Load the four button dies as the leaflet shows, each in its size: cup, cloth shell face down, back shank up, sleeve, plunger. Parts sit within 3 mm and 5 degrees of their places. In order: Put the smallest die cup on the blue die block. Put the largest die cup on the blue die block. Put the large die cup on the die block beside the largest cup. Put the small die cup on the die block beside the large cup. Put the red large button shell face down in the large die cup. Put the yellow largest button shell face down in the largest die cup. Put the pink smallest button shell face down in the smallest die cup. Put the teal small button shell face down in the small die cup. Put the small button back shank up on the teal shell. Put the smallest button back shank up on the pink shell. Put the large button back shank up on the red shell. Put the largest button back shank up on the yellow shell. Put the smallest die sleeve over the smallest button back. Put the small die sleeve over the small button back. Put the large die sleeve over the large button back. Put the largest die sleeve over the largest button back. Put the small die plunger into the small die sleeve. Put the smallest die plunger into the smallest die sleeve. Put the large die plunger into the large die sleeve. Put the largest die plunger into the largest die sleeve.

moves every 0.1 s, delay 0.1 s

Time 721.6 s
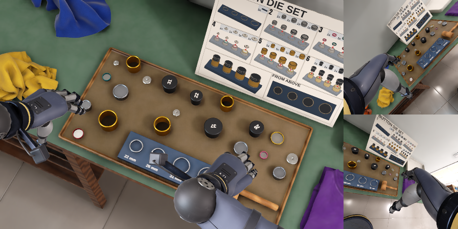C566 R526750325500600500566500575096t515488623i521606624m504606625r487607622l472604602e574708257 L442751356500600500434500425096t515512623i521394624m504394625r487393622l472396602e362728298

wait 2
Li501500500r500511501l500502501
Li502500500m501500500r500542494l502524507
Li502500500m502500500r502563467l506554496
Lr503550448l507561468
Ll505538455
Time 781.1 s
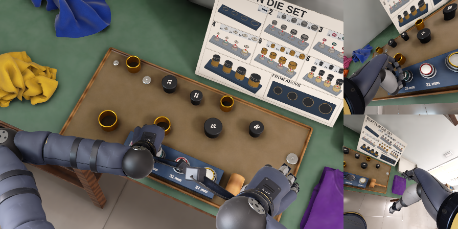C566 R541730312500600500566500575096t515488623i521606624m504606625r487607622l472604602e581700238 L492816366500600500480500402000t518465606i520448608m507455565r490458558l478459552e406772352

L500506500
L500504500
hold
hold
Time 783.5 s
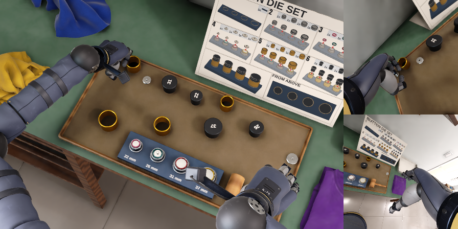C566 R541730312500600500566500575096t515488623i521606624m504606625r487607622l472604602e582700238 L465818431500600499446499416006t518468606i518438608m506456574r490460566l478461559e399764351

L493514519501504500500
L497511508
L499506502
L500502500500500500500
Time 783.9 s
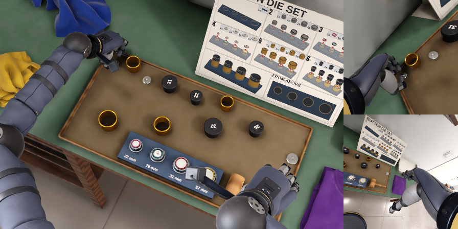C566 R541730312500600500566500575096t515488623i521606624m504606625r487607622l472604602e582700238 L461823441500600500441500420006t518468606i518438608m506456574r490460566l478461559e406768353

hold
hold
L500504500t500496500i500504500
L500507500t500495500i500505500
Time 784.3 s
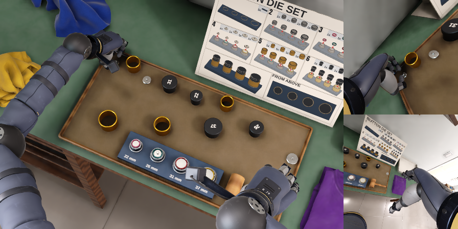C566 R541730312500600500566500575096t515488623i521606624m504606625r487607622l472604602e581700238 L461824441500600500441500420006t518468606i518438608m506456574r490460566l478461559e406768353

L501505500i501505500
L501502500i501505500
Li501505500
Lt500499500i500505500
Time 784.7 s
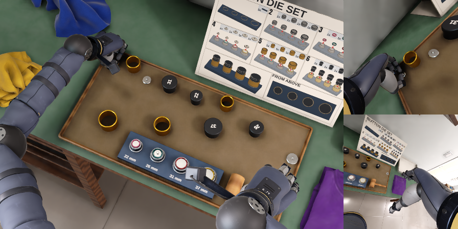C566 R541730312500600500566500575096t515488623i521606624m504606625r487607622l472604602e581700238 L461826441500600500441500420000t518463606i519444608m507456574r490460566l478461559e407769354

Lt500498500i500504499
Lt500502500i500501500
L500499500t500499498i500502498m500500499r500500499
L500496499t501497498i501504498m500500497r500500497l501500497
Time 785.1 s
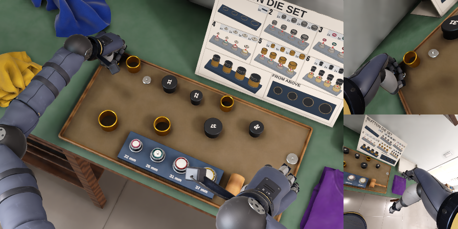C566 R541730312500600500566500575096t515488623i521606624m504606625r487607622l472604602e581700238 L461826441500600500441500420000t517464606i519447608m507457574r490460566l478461559e407769354

L500492497i501504498
L502486491500501500500m500500497r500500497
L504481483500503500500m500500497r500500497l501500498
L508480470500505500500t500496498m500500497l500500498
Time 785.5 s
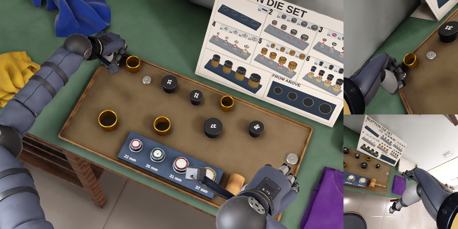C566 R541730312500600500566500575096t515488623i521606624m504606625r487607622l472604602e581700238 L462820437500600500439500421000t518464606i519448608m507456570r490460562l479461556e403767352

L511482459500506500500m500500497r500500497l500500498
L512486453500507500500
L513491450499508500500m500500497r500499498l500499498
L514495449499508500500
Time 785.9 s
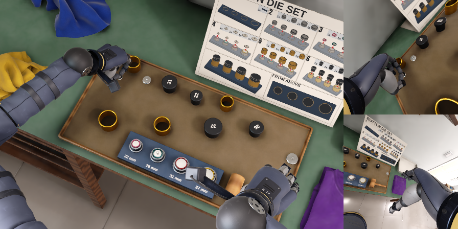C566 R541730312500600500566500575096t515488623i521606624m504606625r487607622l472604602e581700238 L466815420500600501432500426000t518464606i519448608m507456567r490460560l479460554e394762348

L514497450499508500500
L513498450499508499500m500499499r500499499l500499499
L513498449499508499500
L513500449499508500500
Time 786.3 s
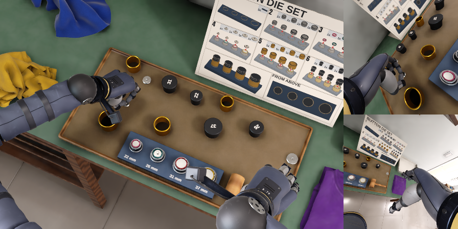C566 R541730312500600500566500575096t515488623i521606624m504606625r487607622l472604602e582700238 L472813396500600501423500436000t518464606i519448608m507456565r490459558l478459552e384754341

L513501451499507500500
L512502457499506500500
L510503465500506500500
L506504476
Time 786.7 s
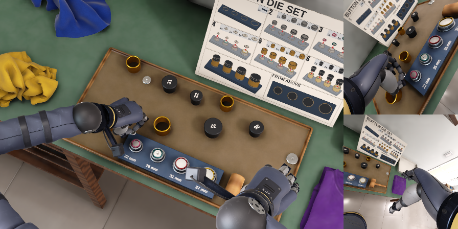C566 R541730312500600500566500575096t515488623i521606624m504606625r487607622l472604602e581700238 L476814379500600500418500443000t518464606i519448608m507455565r490459558l478459552e382751339

L503504486
hold
L501501499
hold
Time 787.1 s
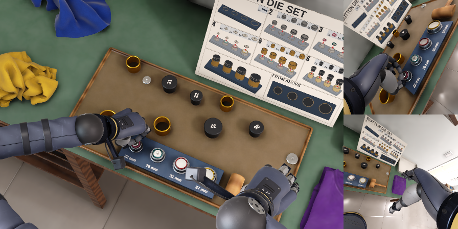C566 R541730312500600500566500575096t515488623i521606624m504606625r487607622l472604602e581700238 L478815373500600500417500444000t518464606i519448608m507455565r490459558l478459552e381751339

hold
L500502500
L500504499
L500506499
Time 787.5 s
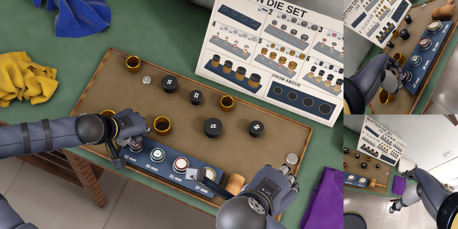C566 R541730312500600500566500575096t515488623i521606624m504606625r487607622l472604602e581700238 L478816373500600500417500444000t518464606i519448608m507455565r490459558l478459552e381751339

L500505500
L500503500
hold
hold
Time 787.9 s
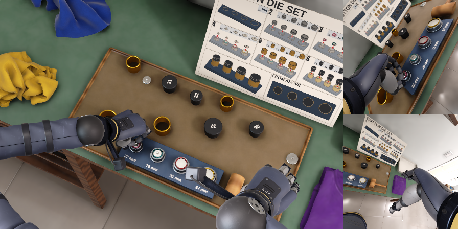C566 R541730312500600500566500575096t515488623i521606624m504606625r487607622l472604602e581700238 L478818373500600500417500444000t518464606i519448608m507455565r490459558l478459552e382752339

hold
hold
hold
Lt500498499i500503498
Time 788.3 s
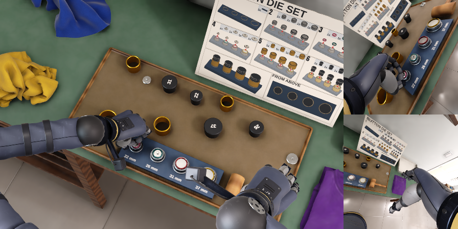C566 R541730312500600500566500575096t515488623i521606624m504606625r487607622l472604602e581700238 L478818373500600500417500444000t518464606i519448608m507455565r490459558l478459552e382752339

L500499500t500499500i500501500
L500498500t500501500i500499500
L500497501t500503500i500497500
L501496506t500505501i500495500
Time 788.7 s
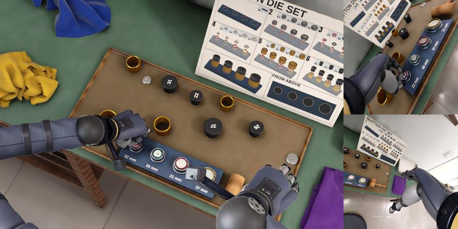C566 R541730312500600500566500575096t515488623i521606624m504606625r487607622l472604602e581700238 L478817373500600500417500445000t518465606i519447608m507455565r490459558l478459552e382752339

L502496515500501500500t500506501i499491500m500501504r500500502l501502502
L503497528499504500500t500502500m500500506r500500504l500501504
L505498540500507500500m500500506r500501503l500501503
L506499547500509500500m500500505r500500502e518514515
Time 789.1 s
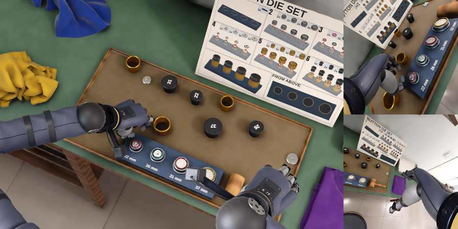C566 R541730312500600500566500575096t515488623i521606624m504606625r487607622l472604602e581700238 L479816385500600500414500449007t518469606i518438608m507456570r490459561l478460555e385756342

L506499550500510500500m500501504r500500502l500500502e523515517
L506499551501510500500r500500502e528519518
L506502551501510500500r500500502e533520519
L506505551501510500500r500500502l501500502e538519519
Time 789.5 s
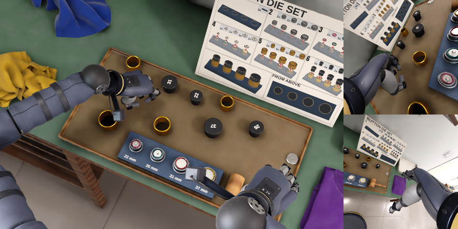C566 R541730312500600500566500575096t515488623i521606624m504606625r487607622l472604602e582700238 L482816404500600499408500461006t518468606i518438608m507457574r490459563l478460557e394761348

L506507550501510500500r500500502
L504513541500509500500
L503516530501507500500r500501501l500501501
L501515517501504500500
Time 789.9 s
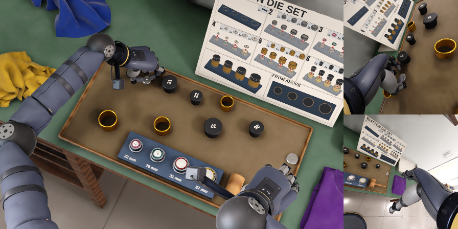C566 R541730312500600500566500575096t515488623i521606624m504606625r487607622l472604602e581700238 L485820423500600499403500474006t518468606i518438608m507457574r490459565l479460559e412769356

L500511507
L499506501
L499502500501500501500
hold
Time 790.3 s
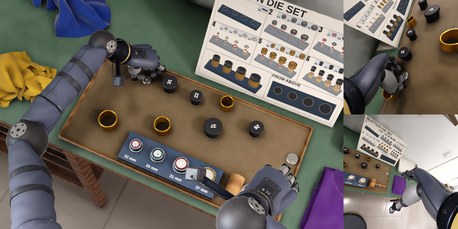C566 R541730312500600500566500575096t515488623i521606624m504606625r487607622l472604602e581700238 L485824426500600499403500477006t518468606i518438608m507457574r490460566l478461559e419771357

hold
L500504500t500496500i500505500
L499508500t500495500
Li500505500
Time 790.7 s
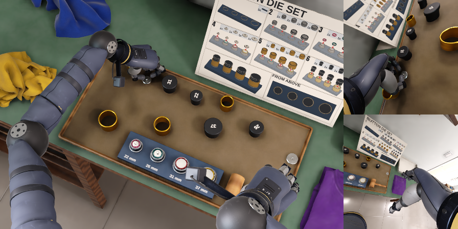C566 R541730312500600500566500575096t515488623i521606624m504606625r487607622l472604602e581700238 L485826426500600500403500477001t518465606i518441608m507457574r490460566l478461559e419772357

Li501505500
Lt500499500i501505500
Lt500499500i501505499
L500500500t500498500
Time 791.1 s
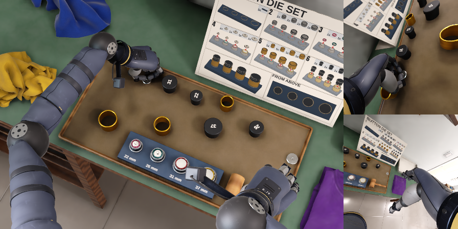C566 R541730312500600500566500575096t515488623i521606624m504606625r487607622l472604602e581700238 L485826426500600500403500477000t518463607i519447608m507457574r490460566l478461559e419772357

Lt500501499i500501499
L500500500t500498498i500503498m499500499r500500499l501500499
L501496499i500504498m500500497r500500497l501500497
L501491497t501496498
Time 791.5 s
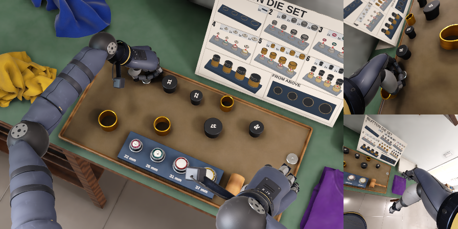C566 R541730312500600500566500575096t515488623i521606624m504606625r487607622l472604602e581700238 L485826426500600500403500477000t517464606i519447608m506457573r490460565l479461558e419772357

L503485491i501504498m500500497r500500497l501500497
L506481483500499500500m500500497r500500497l501500497
L511481470m500500497
L515483459500498500500m500500497r500500497l500499498
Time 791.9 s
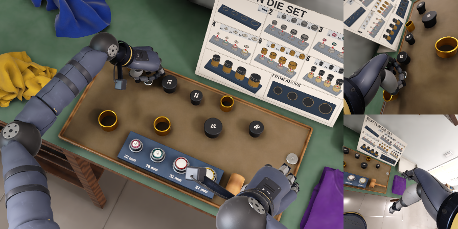C566 R541730312500600500566500575096t515488623i521606624m504606625r487607622l472604602e581700238 L487818418500600500403500476000t518464606i519448608m507457569r490460561l479461555e412769356

L517487453
L518491451499498499500m500500497r500499498l500499499e480490493
L519494450499498499500
L519496450499498500500
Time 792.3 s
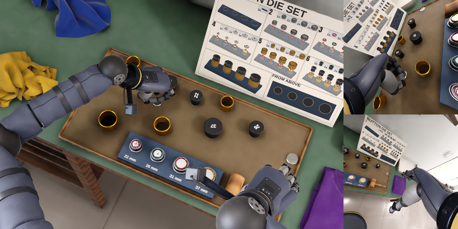C566 R541730312500600500566500575096t515488623i521606624m504606625r487607622l472604602e581700238 L494814400500600500404500473000t518464606i519448608m507457566r491460559l479460553e404767353

L518498450m500499499r499499499l500499499
L518498451500498500500
L519499451500498500500
L519500452499498500500
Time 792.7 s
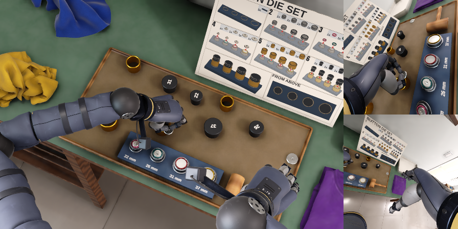C566 R541730312500600500566500575096t515488623i521606624m504606625r487607622l472604602e582700238 L502813376500600501405500470000t518464606i519448608m507456564r490459558l479459552e401766352

L516502457
L513504464499499500500
L509504476
L505504487
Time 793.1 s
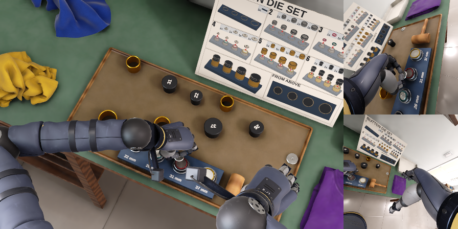C566 R541730312500600500566500575096t515488623i521606624m504606625r487607622l472604602e582700238 L508814361500600500405500469000t518464606i519448608m507456564r490459558l479459552e404768352

hold
L500501498
hold
L500500500
hold
